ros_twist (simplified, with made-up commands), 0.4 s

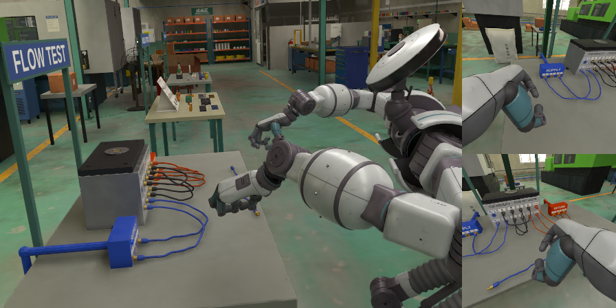R 618 -306 193, 18 52 -83, 94 -33 0, 10, tips 24 37 133, 26 80 135, 9 54 93. L 615 298 197, 18 -53 -83, -94 -33 1, 9, tips 24 -38 133, 26 -79 135, 9 -54 93. Base. Camera 393 1343 667, 20 -94 -28, -98 -20 -5

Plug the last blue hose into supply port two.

right_twist: {linear: {x: 0.000, y: 0.000, z: 0.000}, angular: {x: 0.00, y: 0.00, z: 0.00}}
right_gripper: {position: 0.010}
right_thumb: {thumb_x: 0.000, thumb_y: 0.000, thumb_z: 0.000}
right_index: {index_x: 0.000, index_y: 0.000, index_z: 0.000}
right_middle: {middle_x: 0.000, middle_y: 0.000, middle_z: 0.000}
left_twist: {linear: {x: 0.000, y: 0.000, z: 0.000}, angular: {x: 0.00, y: 0.00, z: 0.00}}
left_gripper: {position: 0.009}
left_thumb: {thumb_x: 0.000, thumb_y: 0.000, thumb_z: 0.000}
left_index: {index_x: 0.000, index_y: 0.000, index_z: 0.000}
left_middle: {middle_x: 0.000, middle_y: 0.000, middle_z: 0.000}
cmd_vel: {linear: {x: -0.012, y: 0.051}, angular: {z: -0.019}}
